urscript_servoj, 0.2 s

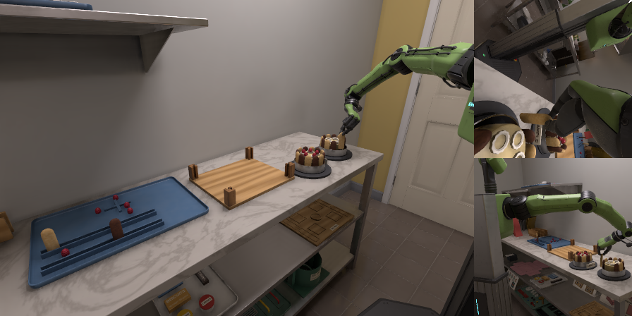R joints -60 102 54 88 -9, 333 -541 962, 51 29 -81, -41 91 6, 0, tips 17 37 124, 17 57 125, 6 45 63, -10 43 56. Torso joints 734. Base. Camera 518 692 1323, 26 -88 -39, -96 -27 -3
servoj([-1.0455, 1.7820, 0.9495, 1.5365, -0.1616])
rq_move(255)
set_thumb([0.017, 0.037, 0.124])
set_index([0.017, 0.057, 0.125])
set_middle([0.006, 0.045, 0.063])
set_ring([-0.010, 0.043, 0.056])
set_torso([0.734])
set_base([0.000, 0.000, 0.0000])

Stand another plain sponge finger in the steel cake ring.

servoj([-1.0582, 1.7880, 0.9438, 1.5311, -0.1904])
rq_move(254)
set_thumb([0.018, 0.046, 0.121])
set_index([0.017, 0.048, 0.122])
set_middle([0.006, 0.045, 0.062])
